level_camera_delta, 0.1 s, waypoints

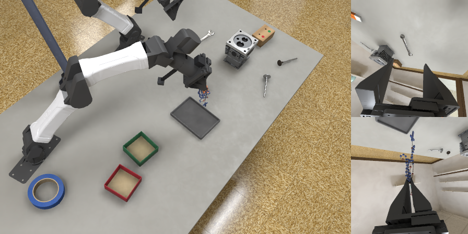R 180 942 725, 81 59 -2, 1 3 100, 6. L 67 994 1135, 57 82 5, -33 18 93, 75. Camera 1156, 8 84 54, 100 -9 0

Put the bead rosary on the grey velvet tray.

R503506503500505500499 L500500500
